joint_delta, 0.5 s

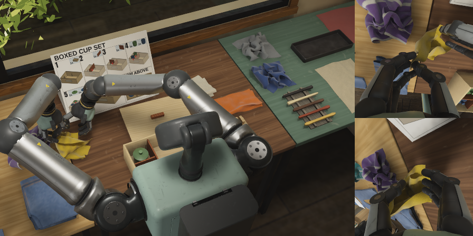R joints 104 -15 -126 54 -35 31 -74, 631 214 72, 10 40 -91, -27 -87 -41, 34, tips 0 -26 145, 23 25 147, 0 25 147, -23 25 146. L joints 130 38 -135 96 -69 27 -126, 561 308 151, 0 2 -100, 6 -100 -2, 0, tips 0 4 145, 23 -4 146, 0 -13 147, -23 3 145. Torso joints 612. Base. Camera -522 378 1554, 55 -30 -78, -42 -91 5

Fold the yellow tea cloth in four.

R505510520510452502565502t500499500i500500500m500501500r500501500 Lt500494497i500500500m500506498r500500500 B500500500
